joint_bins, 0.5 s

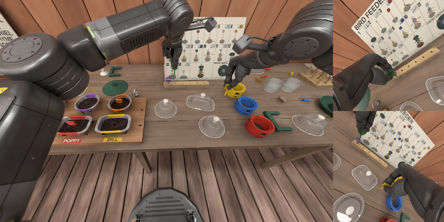R joints 121 62 -85 117 78 -84 55, 503 -252 138, 0 0 -100, 100 1 0, 1, tips 15 37 124, 24 51 126, 6 53 125, -10 43 56, -22 42 51. L joints 116 1 -86 62 70 -81 60, 642 -60 139, 0 -1 -100, -100 3 0, 1, tips 15 -39 124, 24 -55 125, 6 -55 125, -10 -42 56, -22 -42 51. Torso joints 162. Base. Camera 175 -1 394, 63 -4 -77, -4 -100 1

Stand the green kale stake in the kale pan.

128 127 128 128 128 127 129 0 128 128 128 128 128 128 128 128 128 128 128 128 128 128 128 128 129 128 129 128 128 128 0 128 128 128 128 128 128 128 128 128 128 128 128 128 128 128 128 123 145 128
